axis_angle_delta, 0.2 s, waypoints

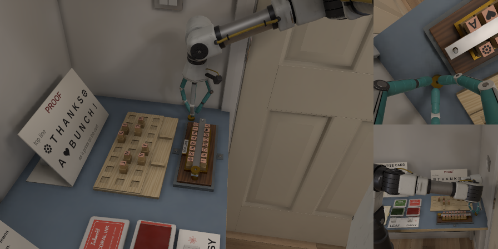R 522 -505 37, 3 -6 -100, 63 78 -3, 13, tips 0 -14 200, 11 4 199, -11 6 200. Base. Camera 138 265 691, 36 -68 -64, -86 -50 5

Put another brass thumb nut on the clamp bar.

position: 0.0 0.0 0.6; rotation: 0.20 0.98 0.03 0.1; gripper: 3.4; thumb: 0.0 -1.0 0.0; index: 1.0 0.7 0.0; middle: -1.0 0.6 -0.1
base: 0.0 0.0 0.0
